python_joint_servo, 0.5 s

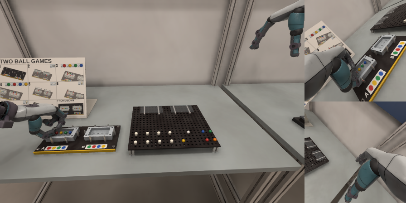R joints 41 90 32 94 90 -89 4, 602 -676 1138, 0 0 -100, 100 0 0, 119, tips 21 -14 152, 30 130 154, 6 130 155. L joints 122 54 -89 101 85 -44 4, 824 157 836, 9 -10 -99, -70 70 -13, 3, tips 24 -41 133, 27 -75 135, 9 -54 87. Torso joints 272. Base. Head -23 31. Camera 263 -35 1243, 79 -34 -52, -39 -92 0
right.servo_j([0.713, 1.565, 0.560, 1.639, 1.565, -1.560, 0.066])
right.gripper.move(0.119)
right.move_thumb(0.021, -0.014, 0.152)
right.move_index(0.030, 0.130, 0.154)
right.move_middle(0.006, 0.130, 0.155)
left.servo_j([2.130, 0.935, -1.546, 1.763, 1.479, -0.763, 0.063])
left.gripper.move(0.003)
left.move_thumb(0.024, -0.041, 0.133)
left.move_index(0.027, -0.075, 0.135)
left.move_middle(0.009, -0.054, 0.087)
torso.move(0.272)
base.move(0.000, 0.000, 0.000)
head.move(-0.405, 0.544)

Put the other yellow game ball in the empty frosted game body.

left.servo_j([2.150, 0.940, -1.527, 1.770, 1.497, -0.796, 0.063])
left.gripper.move(0.028)
left.move_thumb(0.024, -0.023, 0.135)
left.move_index(0.024, -0.093, 0.137)
left.move_middle(0.009, -0.054, 0.093)
